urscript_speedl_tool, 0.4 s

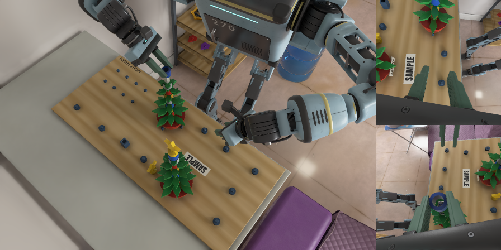R -72 697 600, 63 72 -29, -43 0 -90, 27. L 107 803 452, -38 82 43, 77 1 64, 32. Base. Camera 1007, 0 86 50, 100 1 0

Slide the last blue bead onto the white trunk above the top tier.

speedl(in_tool([-0.035, 0.001, 0.037, 0.00, 0.00, 0.00]), a=5) # right
rq_move(219) # right
speedl(in_tool([0.000, 0.000, 0.000, 0.00, 0.00, 0.00]), a=5) # left
rq_move(181) # left
set_base([0.000, 0.000, 0.000])
